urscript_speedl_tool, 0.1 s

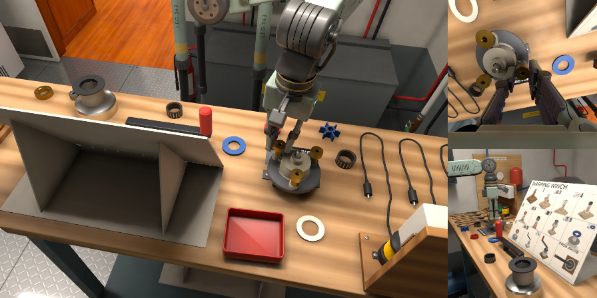R 125 493 435, 0 100 0, -90 0 45, 22. Base. Camera 587, 1 77 64, 100 -2 0

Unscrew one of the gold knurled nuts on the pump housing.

speedl(in_tool([0.000, 0.000, 0.000, 0.00, 0.00, -2.07]), a=5)
rq_move(254)
set_base([0.000, 0.000, 0.00])
